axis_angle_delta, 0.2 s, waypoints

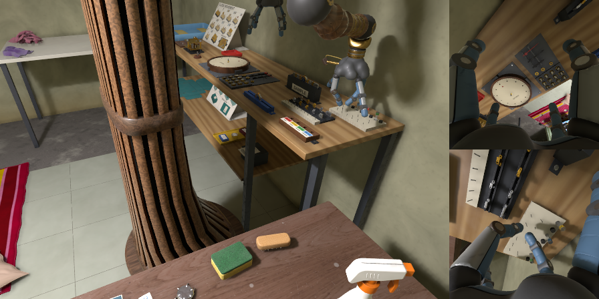R 638 -231 966, 0 0 -100, 93 -38 0, 12, tips 0 -16 179, 146 0 157, 0 16 179, -146 0 158. L 663 337 1145, 0 0 -100, 0 -100 0, 195, tips 0 110 179, 110 0 179, 0 -110 179, -110 0 179. Base. Camera -324 -927 1447, 42 72 -55, 87 -50 0

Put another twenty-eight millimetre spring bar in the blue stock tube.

right position: 0.4 0.3 -1.5; gripper: 1.2; thumb: 0.0 0.0 0.0; index: 0.0 0.0 0.0; middle: 0.0 0.1 0.0; ring: 0.0 0.0 0.0
base: 0.0 0.0 0.0
